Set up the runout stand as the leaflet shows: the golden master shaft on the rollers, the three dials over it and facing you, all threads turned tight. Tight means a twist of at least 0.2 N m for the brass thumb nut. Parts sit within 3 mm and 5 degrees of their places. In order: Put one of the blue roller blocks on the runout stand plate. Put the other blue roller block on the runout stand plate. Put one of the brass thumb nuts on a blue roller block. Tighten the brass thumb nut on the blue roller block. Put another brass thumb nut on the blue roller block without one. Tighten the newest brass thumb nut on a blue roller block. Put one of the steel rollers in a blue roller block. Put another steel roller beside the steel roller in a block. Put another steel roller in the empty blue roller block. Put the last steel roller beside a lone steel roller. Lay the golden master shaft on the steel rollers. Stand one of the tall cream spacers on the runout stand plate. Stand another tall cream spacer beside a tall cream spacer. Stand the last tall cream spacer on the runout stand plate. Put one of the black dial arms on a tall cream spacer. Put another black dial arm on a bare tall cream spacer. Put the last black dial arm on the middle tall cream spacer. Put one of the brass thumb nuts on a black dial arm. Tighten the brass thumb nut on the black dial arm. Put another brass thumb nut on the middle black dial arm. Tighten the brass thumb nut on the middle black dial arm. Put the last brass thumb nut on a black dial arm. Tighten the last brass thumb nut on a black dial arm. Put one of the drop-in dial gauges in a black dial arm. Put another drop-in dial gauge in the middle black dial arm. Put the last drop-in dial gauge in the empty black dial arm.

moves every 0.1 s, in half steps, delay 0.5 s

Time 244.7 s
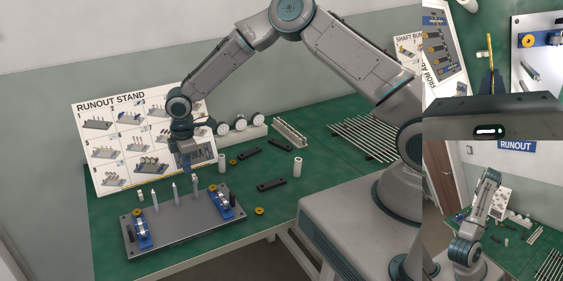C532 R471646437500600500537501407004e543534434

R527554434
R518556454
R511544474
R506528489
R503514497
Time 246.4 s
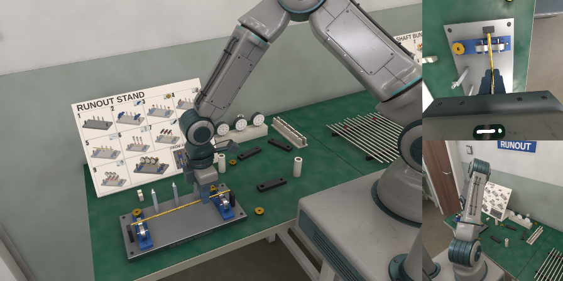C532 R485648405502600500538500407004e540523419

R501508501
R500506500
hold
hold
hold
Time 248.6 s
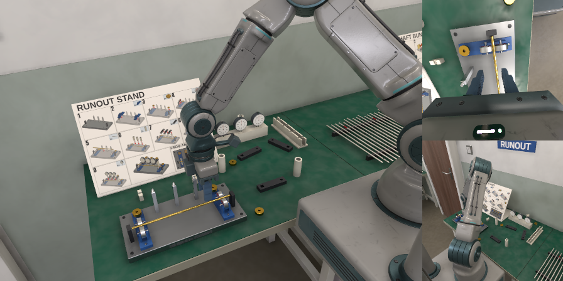C532 R486641411501600500527500404043e547518421

R526504608500560500500
R520512589501550501500
R517518568501538501500
R511520539500522500500
R503518519500510500500
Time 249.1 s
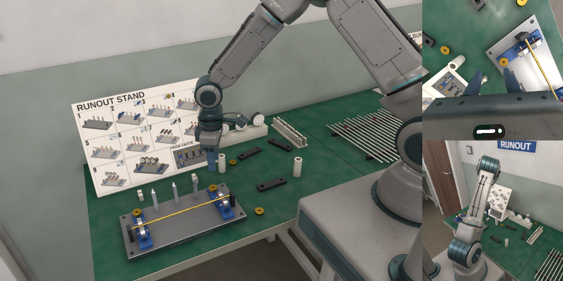C532 R493639440501600499471499404043e555518429

hold
hold
R500500500
hold
hold
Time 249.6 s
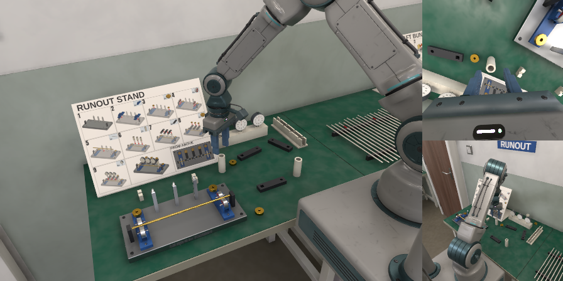C532 R498643458500600499439499421043e556523434

R501506499
R501514499
R501528499501500499500e492516509
R500538500
R500542500
R500536500501500501500
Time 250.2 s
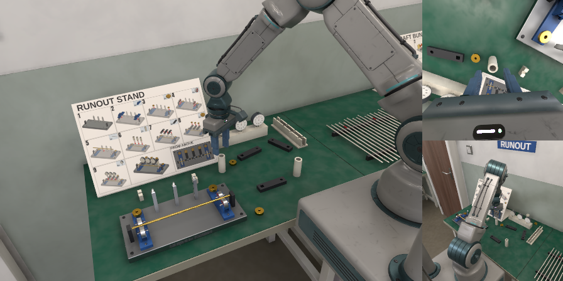C532 R498644458500600499439499421043e556523435

R500526500
R500514500
R500506500
hold
hold
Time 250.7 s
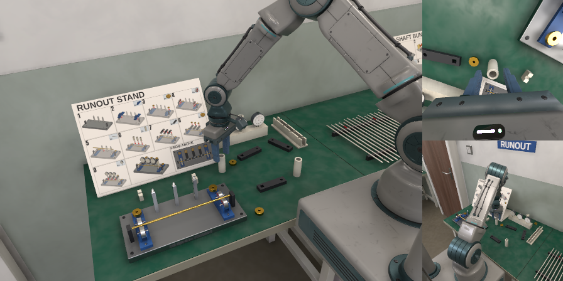C532 R498653458500600500439500421043e553528437

R500500500500500500460
R500500500500500500460
R500500500500500500477
hold
hold
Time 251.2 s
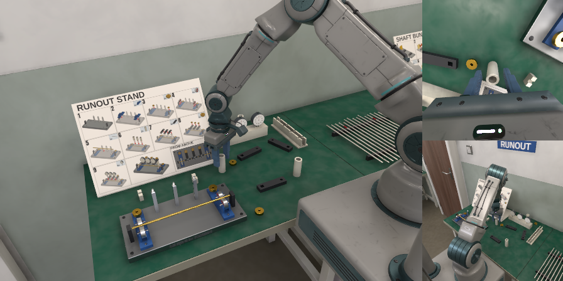C532 R498656458500600501439500421043e552530437

hold
R500494500
R501484499
R499468493500504500500
R492452485500506500500
R485434471500510500500
R477422456500518500500
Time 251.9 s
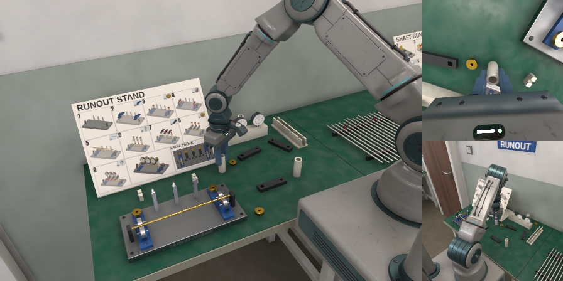C532 R498655458500600501439500421022e552529437

R471420443500524500500
R464426433497526500500
R459434424497530500500
R455442419500532500500
R455458417500532500500
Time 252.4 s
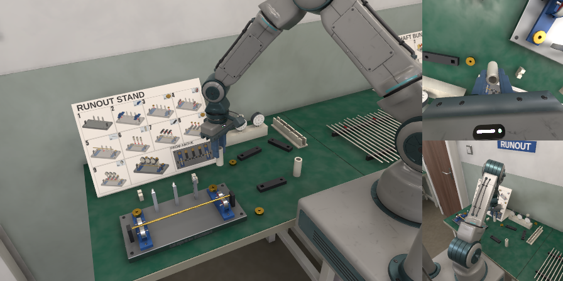C532 R495643454500600501434500425022e554523433

R458474420499532501500
R466494434499528501500
R473506452500520500500
R483514472500510500500
R492514488499504501500
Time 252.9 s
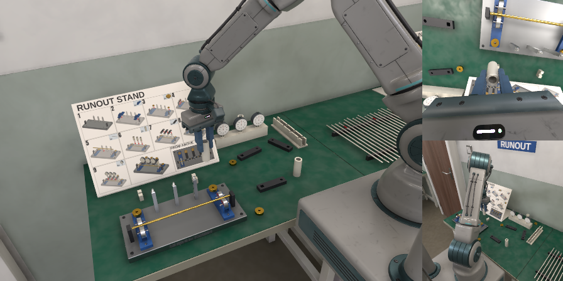C532 R485625435500600501416500445022e552512417

R500510497
hold
R500500500
hold
R500500500501500499500
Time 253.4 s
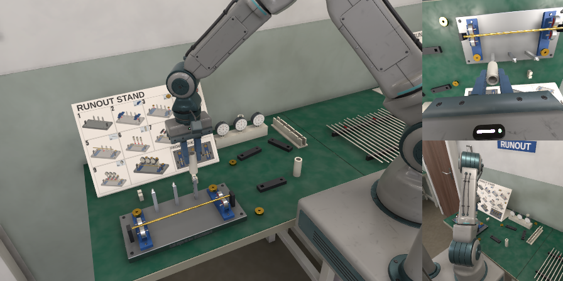C532 R478626421500600500407500462022e546512409

R500504500
R499506501
R500508503
R501510501
R500510500
R500510500
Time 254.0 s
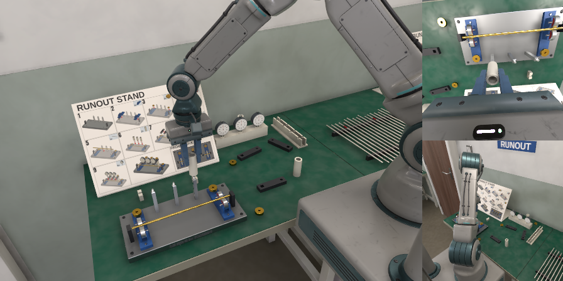C532 R478626421500600500407500462022e545512409

R500510500
R500510500
R500510500
R500510500
R500510500
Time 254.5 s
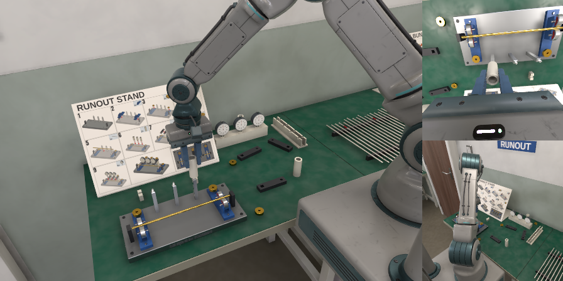C532 R477629421500600501407500462022e544513409

R500510500
R500510500
R501508499
hold
hold
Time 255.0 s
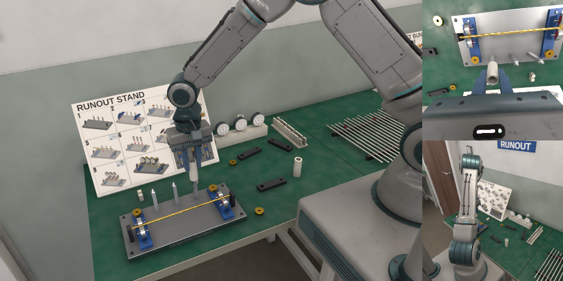C532 R477632421500600501407500462022e543515410

hold
R501512501
R500526503e488516511
R499544501e481524512
R500554500e475530511
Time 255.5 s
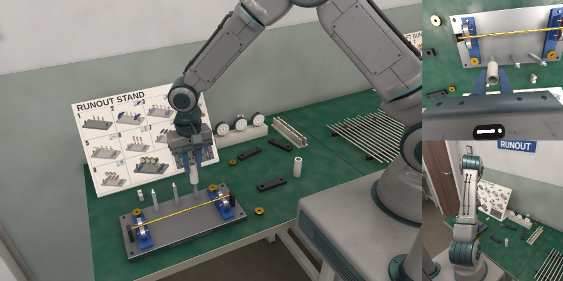C532 R478634421500600501407500462022e542515410

R500556500e474530507
R501550501e477528507
R501536501e483520505
R500520500e490512504
R500508500e496506501
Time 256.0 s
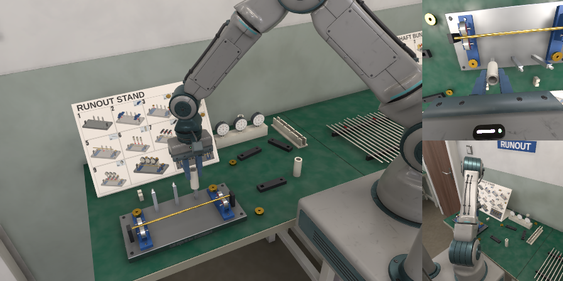C532 R477642421500600500407500462022e538520412

Re497502500
hold
hold
R500502500500500500511
hold
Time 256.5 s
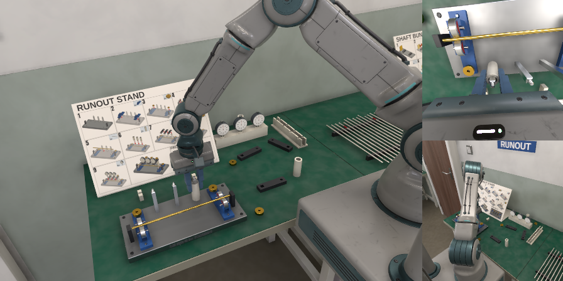C532 R478651421500600500407500462022e535524413

hold
hold
hold
hold
R500494500
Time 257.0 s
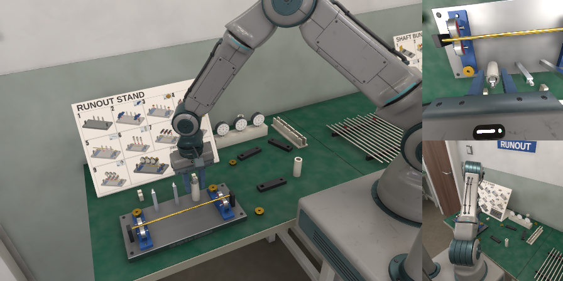C532 R478651421500600500407500462033e534525413

R500486500
R501472501
R503460500
R510446502
R518436505500500500510
R540436512
R560446519
R581462527
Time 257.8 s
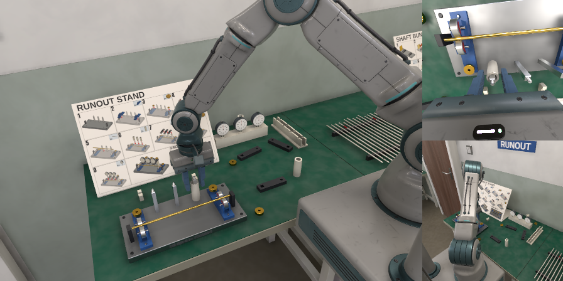C532 R477647421500600501407500462033e537521412

R596476532
R604486536e570464507
R607492536e568470507
R607498536e562474504
R606502534e556478503
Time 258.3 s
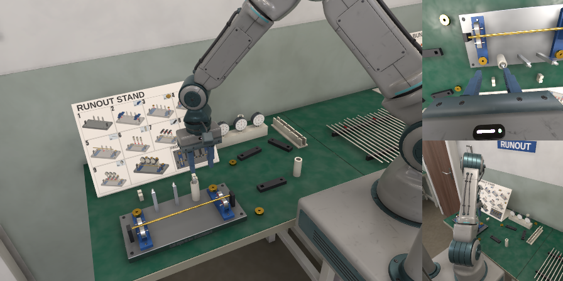C532 R487632425500600501407500462043e551509411

R606508534e553482506
R606514537e549488510
R606520537501502499500e545492514
R604524536
R600530534
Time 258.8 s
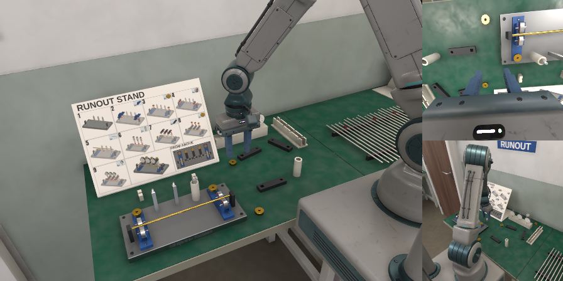C532 R513629433500600500407500462043e565502412

R593536532
R575538527
R554538519
R531530510
R514522504
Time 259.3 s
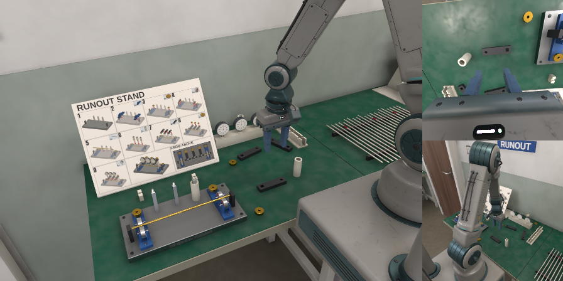C532 R543634443500600501407500463043e580499416

R504510502
hold
hold
hold
R499506499
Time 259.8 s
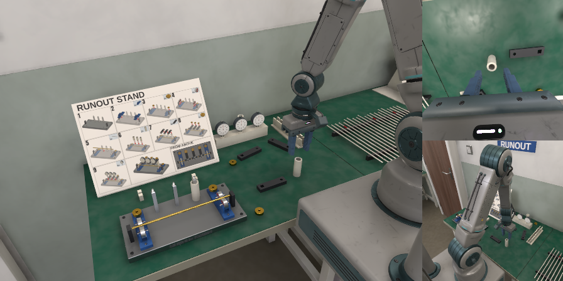C532 R559643448500600500407500463043e583503424

R499514499
R500528497499498499500
R499536499
R499540499
R499536499
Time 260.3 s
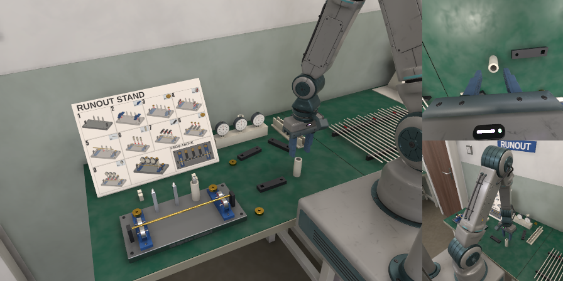C532 R559644448500600501407500463043e582503424

R499526499
R500514500
hold
hold
R500500500500500500460
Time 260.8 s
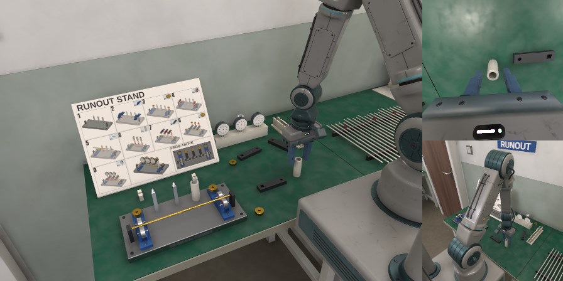C532 R558653448501600500407500462043e575509430

R500500500500500500460
R500500500500500500461
hold
hold
hold
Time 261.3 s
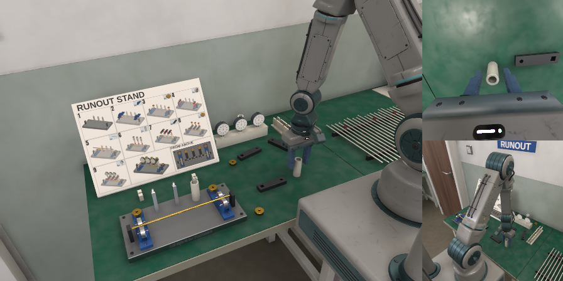C532 R558655448501600500407500462039e574511431

R500494500
R499486499
R490470495
R476458492
R455448486
R435444478499500501500
R418444471
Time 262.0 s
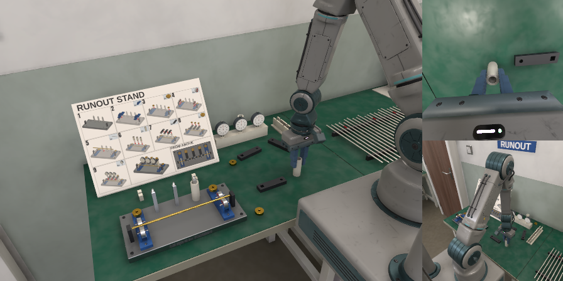C532 R558654448501600500407501462022e574510430

R406450466
R399454464
R399458464
R399460464
R397462463
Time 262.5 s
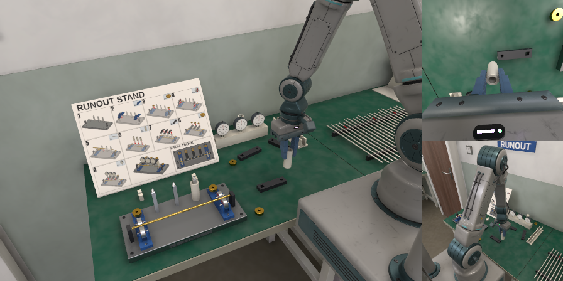C532 R545640443500600500407500462022e575502419

R395466463e467508487
R394470463
R396476464
R395478463500500503500
R394482463
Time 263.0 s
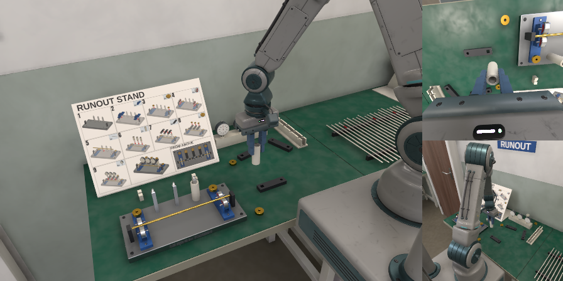C532 R520630435500600500407500462022e569500412

R394486463
R396494464
R401500467
R419510473
R442516480
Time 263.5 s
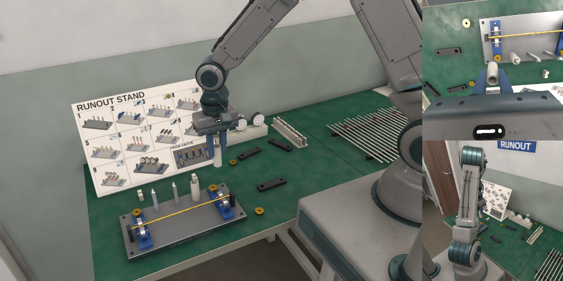C532 R489622424500600500407500463022e554506408

R468518488
R486516496
R497510500
hold
hold
